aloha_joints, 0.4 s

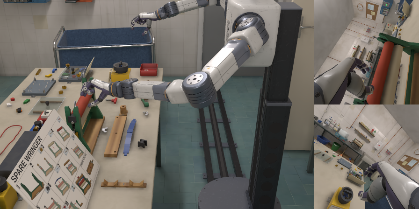R joints 84 89 -93 116 -154 34 -111, 574 -440 333, 49 -4 -87, 87 -8 50, 52, tips 15 13 124, 24 80 125, 7 80 125, -10 40 66, -22 39 59. L joints 58 49 -77 87 -23 -18 64, 726 224 221, 75 6 -66, -54 64 -54, 44, tips 15 -17 124, 24 -76 125, 6 -77 125, -10 -41 66, -21 -39 60. Torso joints 781. Base. Camera 348 1574 882, 6 -89 -45, -100 -5 -2
[1.011, 0.851, -1.350, 1.519, -0.393, -0.311, 1.121, 0.46, 0.015, -0.017, 0.124, 0.024, -0.076, 0.125, 0.006, -0.077, 0.125, -0.010, -0.041, 0.066, -0.021, -0.039, 0.060, 1.471, 1.556, -1.631, 2.021, -2.689, 0.594, -1.937, 0.54, 0.015, 0.013, 0.124, 0.024, 0.080, 0.125, 0.007, 0.080, 0.125, -0.010, 0.040, 0.066, -0.022, 0.039, 0.059, 0.781, 0.000, 0.000, 0.000]

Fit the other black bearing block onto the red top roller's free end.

[1.013, 0.920, -1.438, 1.550, -0.478, -0.112, 0.997, 0.46, 0.015, -0.018, 0.124, 0.024, -0.076, 0.125, 0.006, -0.077, 0.125, -0.010, -0.041, 0.066, -0.021, -0.039, 0.060, 1.471, 1.556, -1.631, 2.021, -2.689, 0.595, -1.938, 0.54, 0.015, 0.013, 0.124, 0.024, 0.081, 0.125, 0.007, 0.081, 0.125, -0.010, 0.040, 0.066, -0.022, 0.039, 0.059, 0.781, 0.000, 0.000, 0.000]
